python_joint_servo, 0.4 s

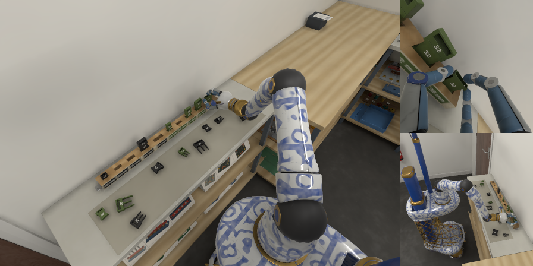R joints 49 60 7 94 129 55 -108, 656 -349 80, 98 -5 -20, 7 -83 55, 35, tips 0 -36 146, 2 1 143, -32 20 148. Torso joints 508. Base. Camera 101 283 793, 45 -45 -77, -73 -69 -2
arm.servo_j([0.861, 1.047, 0.130, 1.638, 2.256, 0.967, -1.888])
arm.gripper.move(0.035)
arm.move_thumb(0.000, -0.036, 0.146)
arm.move_index(0.002, 0.001, 0.143)
arm.move_middle(-0.032, 0.020, 0.148)
torso.move(0.508)
base.move(0.000, 0.000, 0.000)

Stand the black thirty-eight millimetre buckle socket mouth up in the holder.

arm.servo_j([0.993, 0.965, 0.174, 1.739, 2.101, 0.925, -1.547])
arm.gripper.move(0.036)
arm.move_thumb(0.000, -0.038, 0.147)
arm.move_index(0.002, 0.002, 0.143)
arm.move_middle(-0.033, 0.019, 0.148)
